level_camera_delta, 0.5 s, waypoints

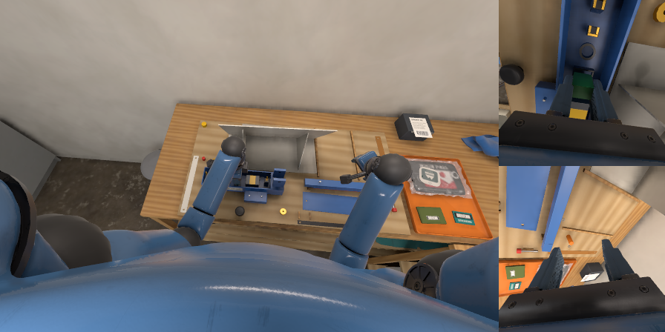R 384 638 324, 21 87 45, -51 -30 81, 61. L -51 789 360, 0 100 -1, 9 1 100, 29. Base. Camera 1671, 0 89 46, 100 0 0

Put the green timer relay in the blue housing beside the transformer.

R500500500 L499522500501499499471 B500500500
